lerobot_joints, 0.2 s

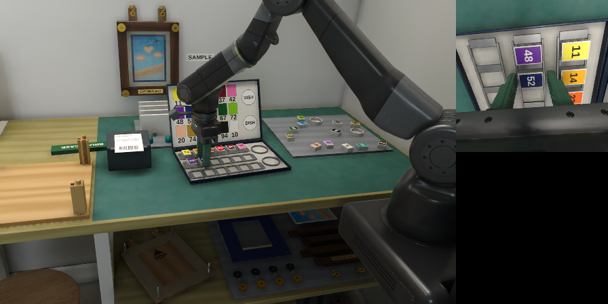R joints -44 61 68 0 50 -52, 535 373 824, 0 0 -100, 99 11 0, 43. Torso joints 486. Base. Camera -512 598 1382, 86 -25 -45, -25 -97 5
{"j1.pos": -44.3, "j2.pos": 61.3, "j3.pos": 68.3, "j4.pos": 0.1, "j5.pos": 50.3, "j6.pos": -51.9, "grip.pos": 39, "t1.pos": 486.4, "forward.pos": 0.0, "left.pos": 0.0, "turn_left.pos": 0.0}

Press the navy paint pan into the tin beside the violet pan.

{"j1.pos": -44.4, "j2.pos": 61.3, "j3.pos": 68.4, "j4.pos": -0.2, "j5.pos": 50.3, "j6.pos": -51.7, "grip.pos": 43, "t1.pos": 486.8, "forward.pos": -0.1, "left.pos": 0.1, "turn_left.pos": 0.0}
